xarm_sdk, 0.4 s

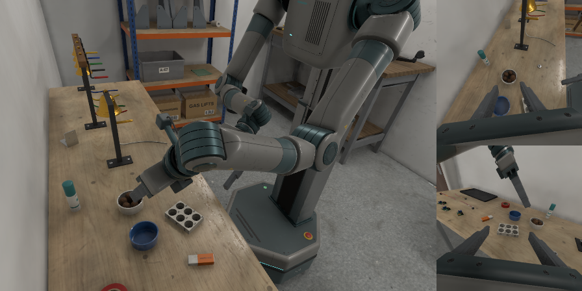R 578 222 93, 82 39 -42, 43 -90 0, 110. L 759 244 128, 25 -56 -79, -91 -41 0, 60. Camera 851 703 584, -42 -70 -57, -88 46 9
right.set_servo_cartesian([578.3, 222.0, 93.5, -179.4, -65.2, 25.0])
right.set_gripper_position(730)
left.set_servo_cartesian([759.4, 244.3, 127.9, 180.0, -37.6, -65.7])
left.set_gripper_position(401)

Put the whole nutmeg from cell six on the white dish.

finish()
